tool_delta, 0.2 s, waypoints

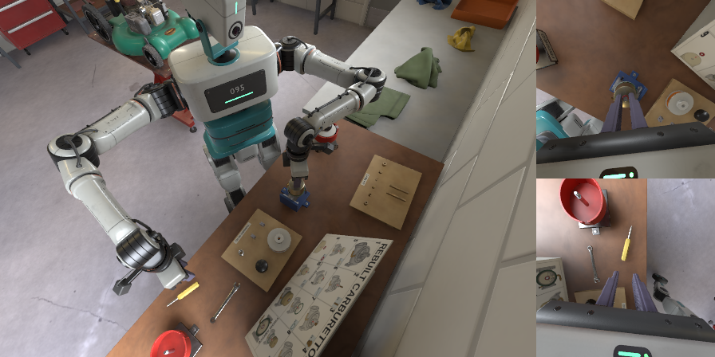R -294 722 123, 0 100 0, -66 0 75, 32. L 44 738 419, 0 100 0, 5 0 -100, 16. Base. Camera 864, -6 86 51, 100 7 0

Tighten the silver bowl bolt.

R500500500 L500500500500500500490 B500500500
